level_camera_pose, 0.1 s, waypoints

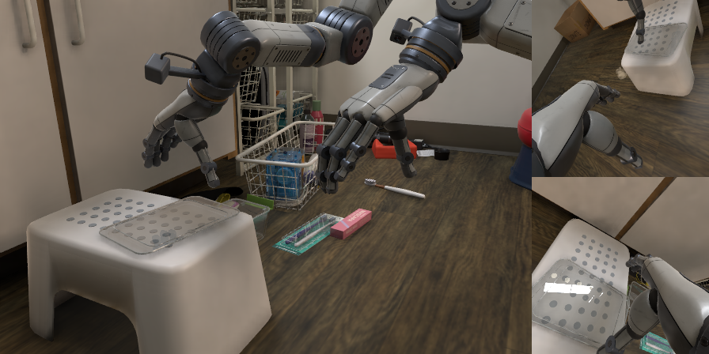R -136 215 661, -2 100 -1, -74 -1 67, 96, tips 14 -28 114, 21 122 114, 4 122 115, -13 123 111, -29 119 91. L 124 182 549, 0 100 0, 96 0 27, 96, tips 15 12 123, 21 -106 124, 4 -106 125, -13 -107 122, -28 -104 102. Camera 463, -1 32 95, 100 3 0
R466554415498600499426499567096t500500500i500500500m500500500r500500500l500500500 L531546387500600500596500527096t500500500i500500500m500500500r500500500l500500500

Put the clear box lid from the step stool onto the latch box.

R466559415498600499425499566096t501499500m500501500 L531551387
